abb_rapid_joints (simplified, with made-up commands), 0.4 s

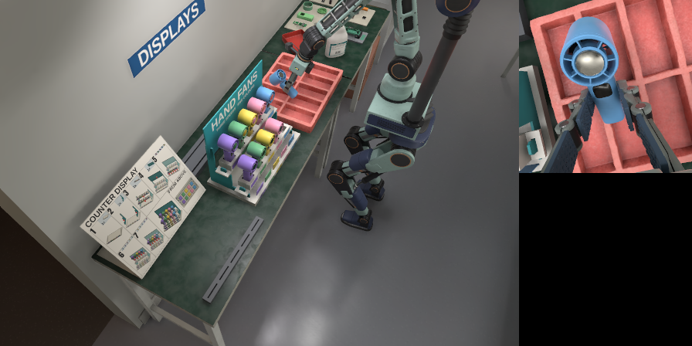R joints 7 14 39 123 -34 35 57, 450 178 127, 31 -2 -95, 0 -100 2, 34. Torso joints 291. Base. Camera -24 1387 1266, 27 -52 -81, -89 -45 0
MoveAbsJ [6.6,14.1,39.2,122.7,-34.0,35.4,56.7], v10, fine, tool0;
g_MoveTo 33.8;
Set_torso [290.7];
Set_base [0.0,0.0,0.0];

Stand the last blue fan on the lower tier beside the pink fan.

MoveAbsJ [-16.9,10.0,32.9,132.6,-69.0,34.3,106.6], v300, fine, tool0;
g_MoveTo 24.0;
Set_base [0.0,-0.1,0.0];
